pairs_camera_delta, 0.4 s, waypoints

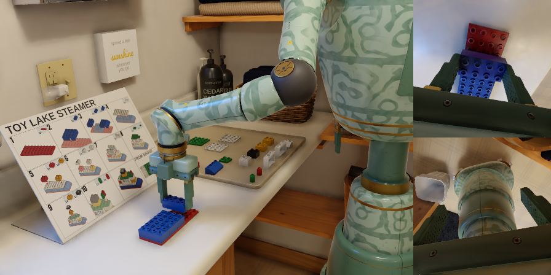R 498 34 1350, 5 94 34, 99 -8 10, 110. L -74 155 983, 4 94 34, 87 13 -48, 62. Base. Camera 522, -5 -94 -34

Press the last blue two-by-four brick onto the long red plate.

L: position x=+1 y=+15 z=+4 grip=-10 | base forward=+0 left=+0 turn_left=+0.0
